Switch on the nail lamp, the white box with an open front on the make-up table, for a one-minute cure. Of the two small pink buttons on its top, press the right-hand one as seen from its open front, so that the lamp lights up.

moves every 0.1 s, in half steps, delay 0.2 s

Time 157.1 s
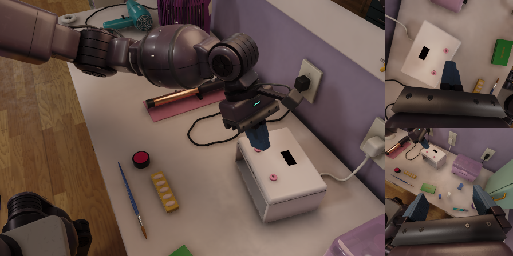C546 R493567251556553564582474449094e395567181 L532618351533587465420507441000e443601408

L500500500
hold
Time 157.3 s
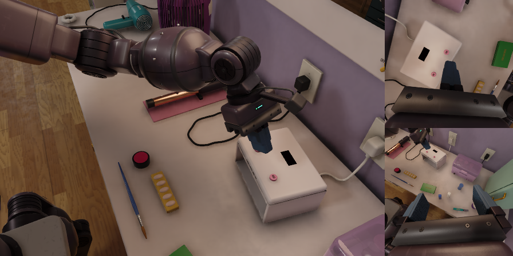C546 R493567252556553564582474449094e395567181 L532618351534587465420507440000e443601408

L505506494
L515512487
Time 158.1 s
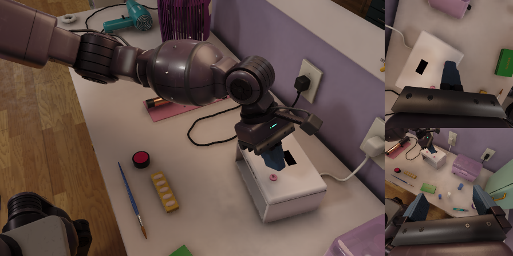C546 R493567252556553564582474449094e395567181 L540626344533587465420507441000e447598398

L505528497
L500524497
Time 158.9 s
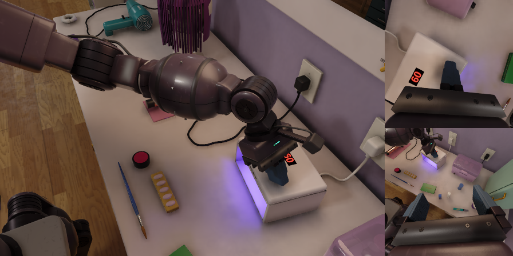C546 R493567252556553564582474449094e395567181 L541633342534587465420508441000e446599395

L498480504500500503540
L494456509500500503540e504488524
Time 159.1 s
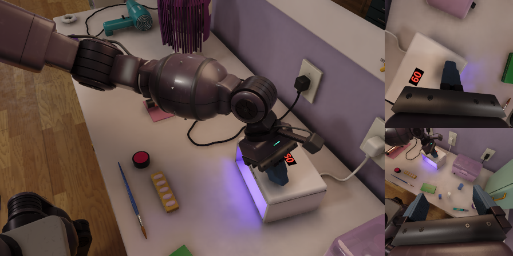C546 R493567252556553564582474449094e395567181 L541633342534587465420507441000e446599395

L488436514500500500540e504486534
L479428522500500500540e497490541
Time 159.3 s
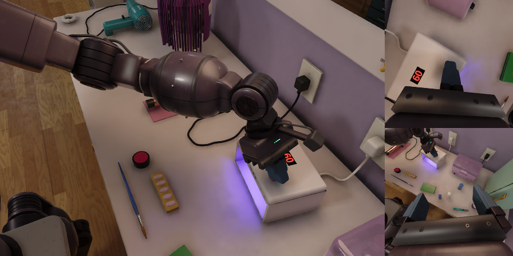C546 R493567251556553564582474449094e395567181 L541629343533588465420506440000e447598397

L472430529500500500540e492496545
L463436538500500500540e487500551
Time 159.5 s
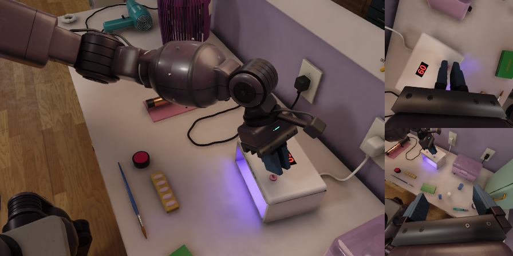C546 R493567252556553564582474449094e395567181 L539621345534587465420507440025e447597401

L459444543500500500540
L461452542500500500540
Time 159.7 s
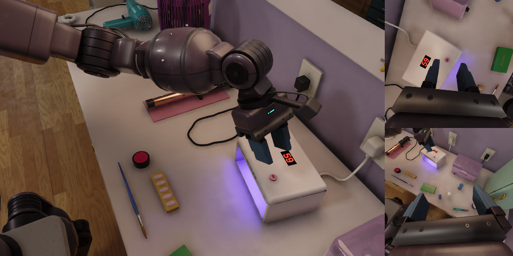C546 R493567251556553564582474449094e395567181 L535614349534587465420507440053e446597406

L463464538
L470472531
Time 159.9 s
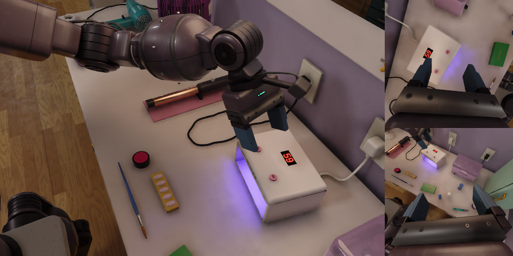C546 R493567252556553564582474449094e395567181 L530609353534587465420507440082e444598412

L478482525
L489490512
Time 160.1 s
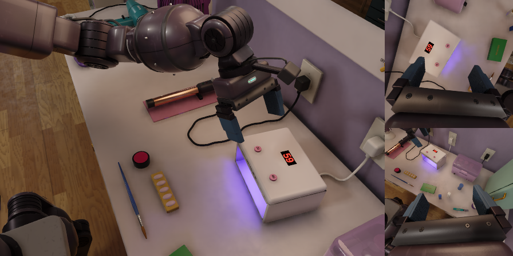C546 R493567252556553564582474449094e395567181 L527605357534587465420507440093e442598415

hold
hold
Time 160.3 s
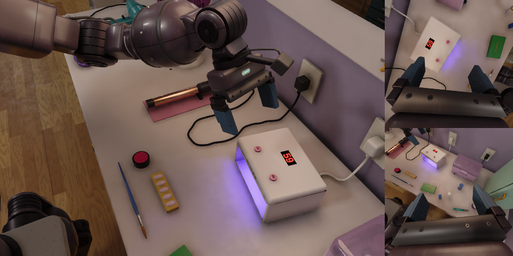C546 R493567252556553564582474449094e395567181 L526604359534587465420507440093e442599416

hold
hold
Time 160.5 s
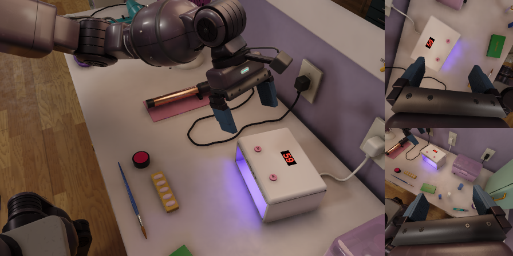C546 R493567252556553564582474449094e395567181 L526604359534587465420507440093e441599417

hold
hold
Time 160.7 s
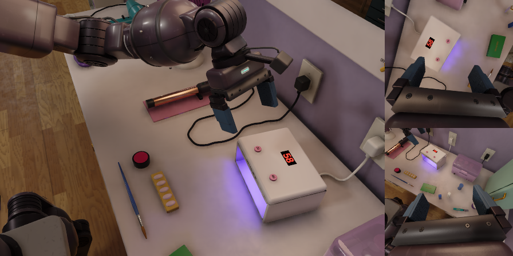C546 R493567252556553564582474449094e395567181 L526604359534587465420507440093e441599417

hold
hold
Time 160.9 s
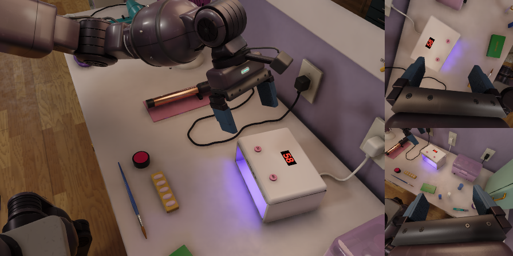C546 R493567252556553564582474449094e395567181 L526604359534587465420507440093e441599417

hold
hold
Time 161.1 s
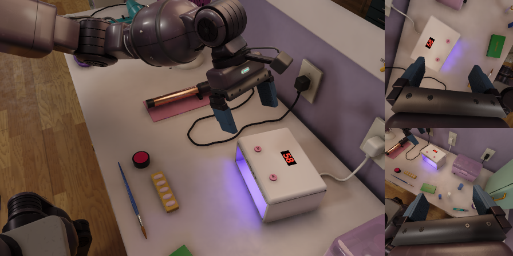C546 R493567252556553564582474449094e395567181 L526604359534587465420507440093e441599417

hold
hold
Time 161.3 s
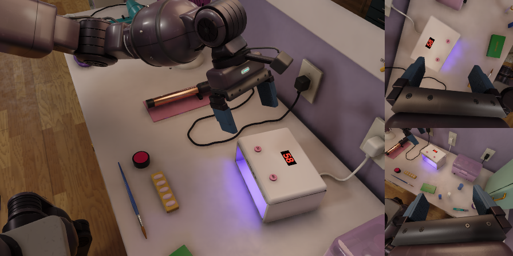C546 R493567252556553564582474449094e395567181 L526604359534587465420507440093e441599417

hold
hold
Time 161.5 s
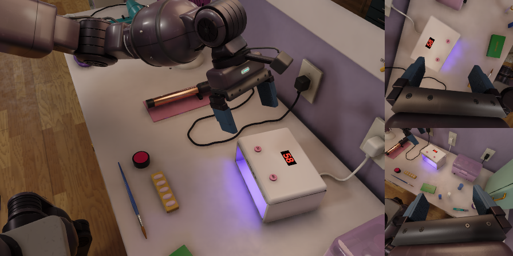C546 R493567252556553564582474449094e395567181 L526604359534587465420507440093e441599417

hold
hold
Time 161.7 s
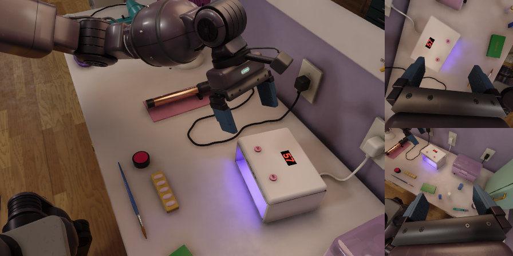C546 R493567252556553564582474449094e395567181 L526604359534587465420507440093e441599417

hold
hold
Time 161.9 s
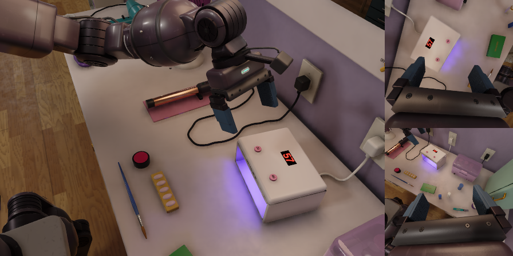C546 R493567252556553564582474449094e395567181 L526604359534587465420507440093e441599417

done
